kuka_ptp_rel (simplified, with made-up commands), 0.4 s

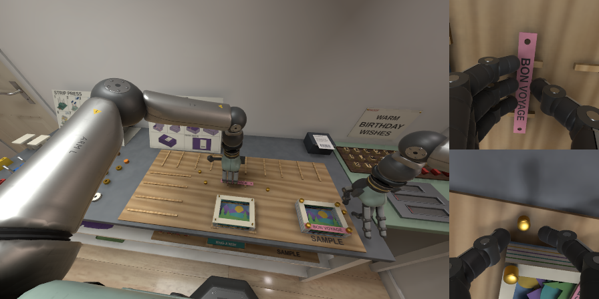R joints 121 69 -133 109 -74 5 -68, 452 -435 57, 0 -2 -100, -97 -26 1, 26, tips 0 -23 144, 23 103 129, 0 21 146, -23 97 134. L joints 103 10 -114 87 -68 15 -13, 542 27 53, -1 0 -100, 100 -1 -1, 10, tips 0 15 145, 23 -13 146, 0 -13 146, -23 -13 147. Torso joints 672. Base. Camera 137 7 604, 72 8 -69, 11 -99 0

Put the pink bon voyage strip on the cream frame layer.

R: GRIP(26.3)
R: SET_ring({ring_x 0.0, ring_y 1.1, ring_z -0.8})
L: PTP_REL {A1 -1.74, A2 -0.52, A3 -0.78, A4 -1.04, A5 1.07, A6 -1.25, A7 -0.35}
